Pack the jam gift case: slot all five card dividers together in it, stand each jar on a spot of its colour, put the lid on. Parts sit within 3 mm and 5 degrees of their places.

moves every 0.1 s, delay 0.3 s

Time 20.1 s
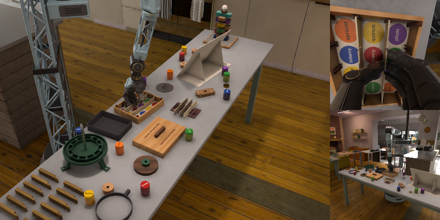C536 R459782664489599508419487558000t500489675i530510678m500509677r470508678e486599657

R500499500t500499500i500499500m500499500r500499500
Ri500501500m500501500r500501500
hold
Rt500500499i500501500m500501500r500501500
R500499500t500499500i500501500m500501500r500501500
R500492500t500495500i500505500m500505500r500505500
R501482500t500494500m500506500r500507500
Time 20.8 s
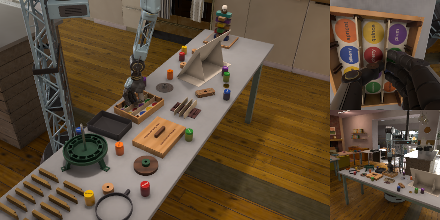C536 R459782664489599508419487558001t500487676i530511678m500511678r470510678e486599657

R508473500m500504500r500505500
R516469499t500498500
R518473499
R516481499
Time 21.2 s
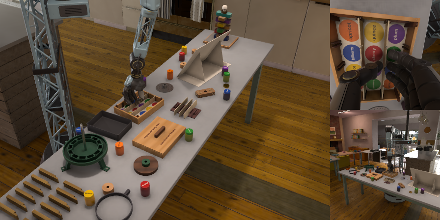C536 R460777664490599508419487558010t500482676i530516678m500515678r470515678e485596657

R509491500
R504497499
hold
hold
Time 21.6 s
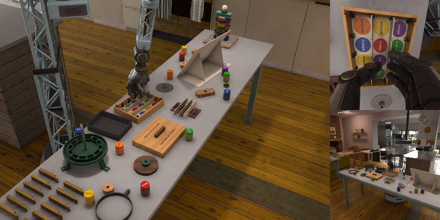C536 R467767664489599508419487558012t500481676i530516678m500516678r470516678e482583655

hold
hold
hold
hold
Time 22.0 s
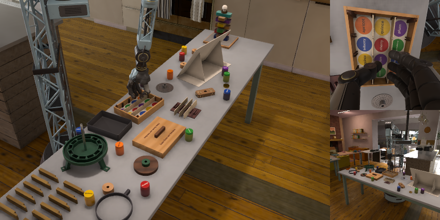C536 R467767664489599508419487558012t500481676i530516678m500516678r470516678e482583655

Rt500495502i500507502m500505502r500507502
Rt500476507i500537506m500524506r500537506
Rt500453507i500568501m500545505r500568501
Rt500437499i500589482m500562499r500589482
Rt500446494i500571475r500571475
Rt500467493m500532494
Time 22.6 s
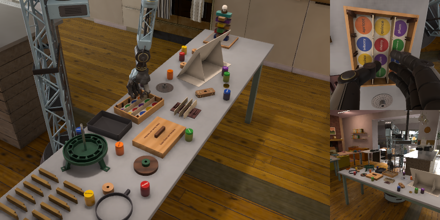C536 R467767664489599508419487558037t500469680i530537684m500530682r470537684e482583655

Rt500484495i500516489r500516489
Rt500492497i500508493r500508493
Rt500496498m500502499
R506499499t500502499i500502498m500497499
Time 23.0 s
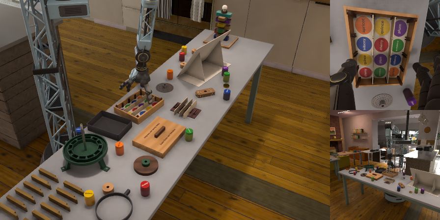C536 R467767664489599508419487558146t500414679i530617663m500584680r470617664e482583655

R514497498t500507499m500493499
R523497496500500501500t500509500m500491500
R528498496t500510500m500491500
R532499495501499501500t500510500m500490500
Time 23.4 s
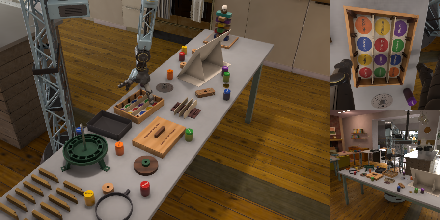C536 R467767664489599508419487558152t500409676i530622659m500589679r470624657e482583655

R533500495501498501500t500508500m500489500
R532500495501498501500t500506499m500489499e496506490
R532501495501499501500t500506500m500489500
R533500496501499501500t500506499m500489500
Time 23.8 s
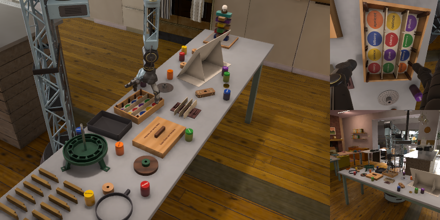C536 R478766662488599508419486557132t500421677i530622659m500576678r470625657e479582650

R533500495501498501500t500507499m500489500
R532500494t500508500m500489500
R532501495501499501500t500509500m500489500
R532501496501499501500t500509500m500489500
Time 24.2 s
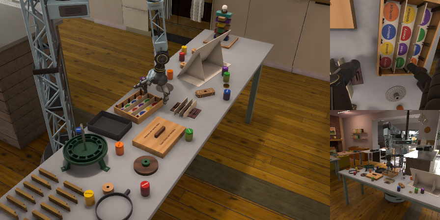C536 R491766660486599509418483555111t500428676i530622659m500563678r470625657e478585646

R532501495501499501500t500509500m500488500
R532502494501498501500t500509500m500488500
R533503495t500509500m500488500
R532503495500498501500t500509500m500488500
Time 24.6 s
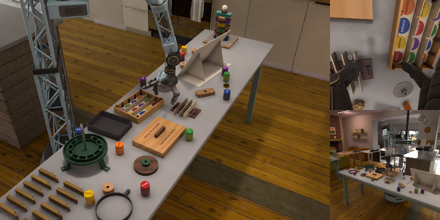C536 R505766658484598510418481553089t500437676i530622659m500550678r470625657e477590643

R532504496t500510500m500488500
R532505495501499501500t500510500m500488500
R531507495501499501500t500511500m500488500
R531508495t500512500m500495500
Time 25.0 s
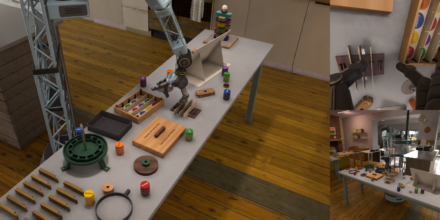C536 R518767656481598511417478551065t500447676i530622659m500535678r470625657e478597642

R531510496500498500500t500512500m500495500
R528510496t500512500m500496500
R524509496t500512500
R517506497t500513500
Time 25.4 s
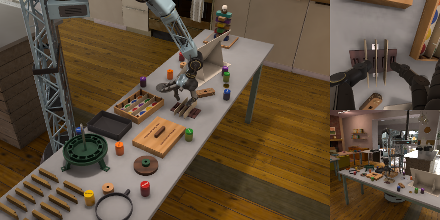C536 R532770654479597512416476549039t500460676i530622659m500522678r470625657e480610644

R508503499500500500500t500503499m500495499r500500501
Rt500507497i500499500m500487495r500495504
Rt500503500i500503497m500501500r500500501
Rt500504500
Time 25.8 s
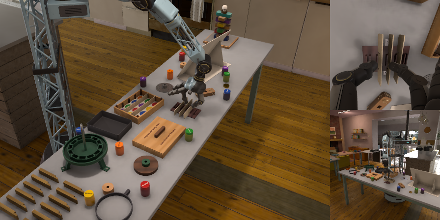C536 R541773653479597512416476548021t500474676i530622660m500518678r470625657e481618646

Rt500502501
R500501500t500501499i500504497m500497499r500500501
R499505500500500499500t500500501i500504496m500501500r500501500
R499510500t500501500i500503497m500497499r500499500
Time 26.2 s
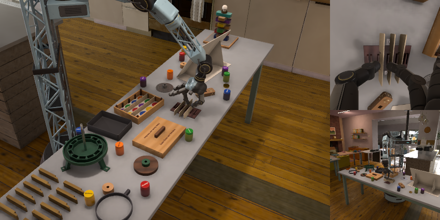C536 R541774653479597512416475548015t500477675i530620661m500515677r470624658e481618646

R499514500t500505499i500498501m500494498r500497503
R500516500t500501500i500501499m500502501r500501499
R500515500
R500510500
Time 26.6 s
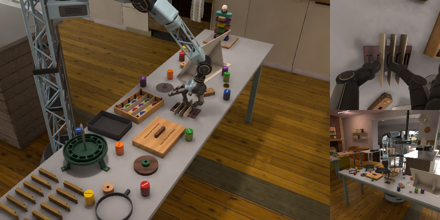C536 R541775653479597512416476548015t500478676i530624658m500516677r470624658e481620646

R500505500r500504496
hold
hold
Rr500503497
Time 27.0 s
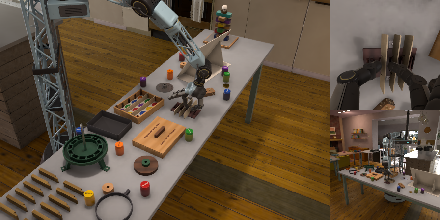C536 R541781653479597512416476548014t500480675i530624657m500517678r470621660e481625647

Rt500503500m500496500
Rt500504500m500495500
Rm500495500
Rt500504500m500495500
Rt500504500m500495500
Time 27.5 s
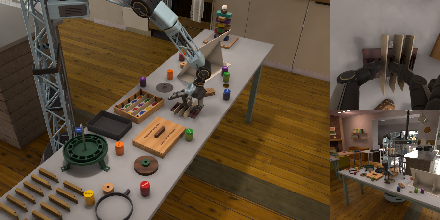C536 R541782653479597512416476548014t500480675i530624657m500517678r470621660e481626647

Rt500504500m500495500
Rt500504501m500495500
Rt500503499m500494497
Rt500510495i500494505m500483491r500501499
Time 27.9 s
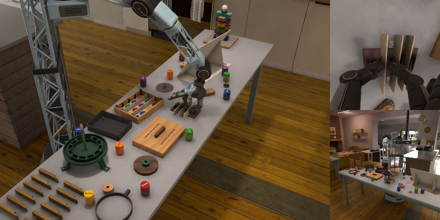C536 R541782653479597512416476548003t500485675i530624657m500511678r470621661e481626647

Rt500516491i500493506m500473485r500497503
R500496500t500518490i500492506m500473484r500493505
R500490500t500518491i500492506m500473485r500492506
R500479500500501500500i500492506r500492506
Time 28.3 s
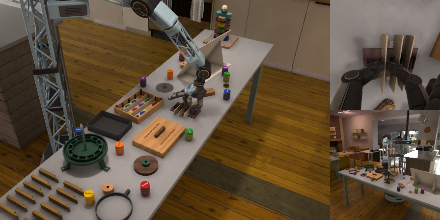C536 R541782653479597512416476548000t500486676i530623658m500508678r470620661e481626647

R499469500501503500500i500492505r500492505
R494461501501510499500i500492505r500494504
R485460504501519499500i500492505r500497502e493449488
R474467509501526499500i500492505r500496502
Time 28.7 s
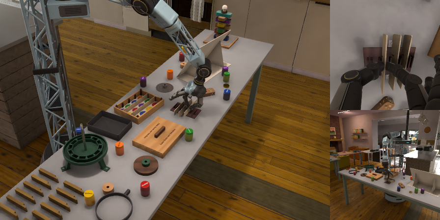C536 R541776653480597512416477549000t500487675i530612667m500507677r470611668e481618646

R465478512500529499500i500492505r500497502
R458489514500530499500i500492504
R457496514500530498500r500497501
R456500515501530498500r500499500
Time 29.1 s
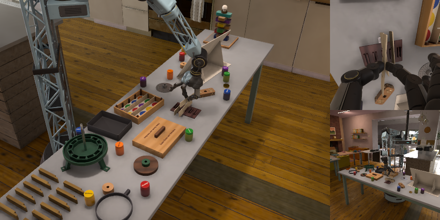C536 R534762655486598517432478570000t500487675i530602673m500507677r470604672e477597641

R456503514500530498500
R457504515500530499500i500498501r500497501
R457505516499529499500
R457505515499529499500r500495502
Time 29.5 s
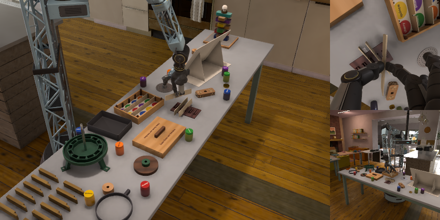C536 R519760660496598520463480591000t500487675i530596676m500507677r470601674e474587640

R456505515499529499500r500495502
R456506515499530499500
R457506515498530499500e500507497
R457507516498527500500e498512492
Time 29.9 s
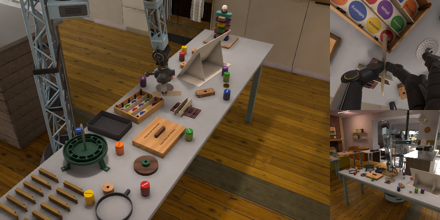C536 R499763667508598518508482598000t500488675i530594677m500507677r470598675e473582640

R457508516498524500500e497518489
R463509514499518500500e497521489
R473509511499510500500
R485506506
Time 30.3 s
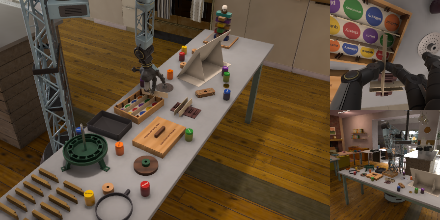C536 R484765672515598511543483589000t500488675i530594677m500507677r470595676e473584639

R493503503500501500500
hold
hold
hold
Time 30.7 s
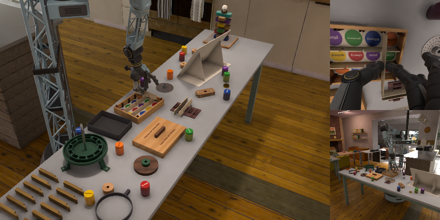C536 R472768676517598507558485580000t500488675i530594677m500507677r470595676e473591636

hold
R502504500502499498500
R503508500503499497500
R502511500
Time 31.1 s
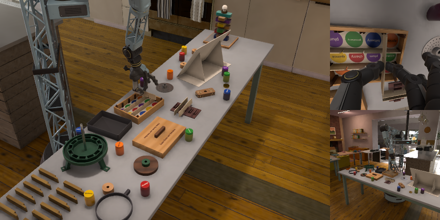C536 R472768676517598507558484580000t500488675i530594677m500507677r470595676e472591635

R500511501501500499500
R499510502501500500500
R499508500502500502500
R500507498503500503500
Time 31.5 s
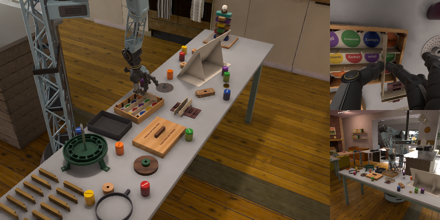C536 R473771676519598510557481580000t500488675i530594677m500507677r470595676e470595631

R502507499503500504500
R502508499503500504500
R502509499503500504500
R501511499
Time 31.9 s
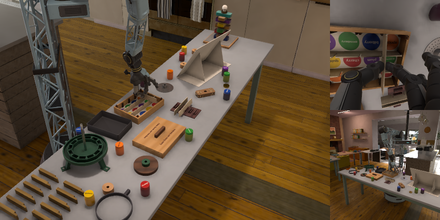C536 R473775677517598512557480580000t500488675i530594677m500507677r470595676e470598630

R501512499
R500512500
R500511500
hold
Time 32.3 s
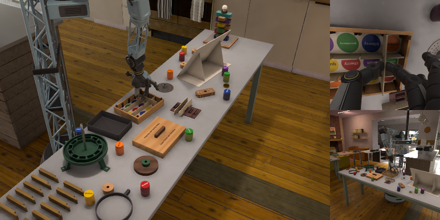C536 R473778676512598516558480579000t500488675i530594677m500507677r470595676e470601630

R501502500
hold
hold
R500501500t500513494m500480490
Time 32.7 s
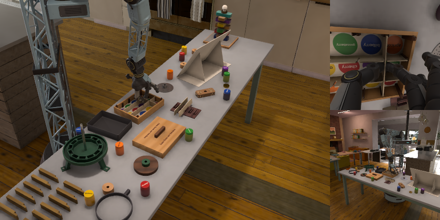C536 R473782676512598516558480579000t500488674i530594677m500507677r470595676e470604630

R500500500t500505498m500493497
Rt500499500m500499500
Rm500500499
Rt500499500m500500499
R500499501t500499500m500500499
R500491501t500497500m500502500
R502481500500501500500t500493500i500510495m500508500r500510495e497482499
R510472498500506500500t500491501i500517491m500509501r500519489
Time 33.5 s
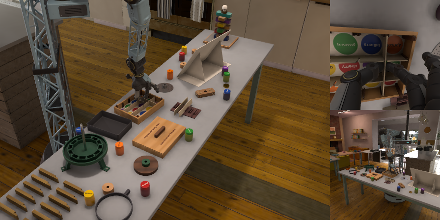C536 R473782676512598516558480579000t500486675i530594677m500510677r470595676e470604630

R518470497500513500500t500495501i500517490m500507501r500520488
R528478495500521501500t500499501i500516489m500503501r500518488
R534489494500527501500i500514489r500512491
R537495494500530501500i500511491r500508494
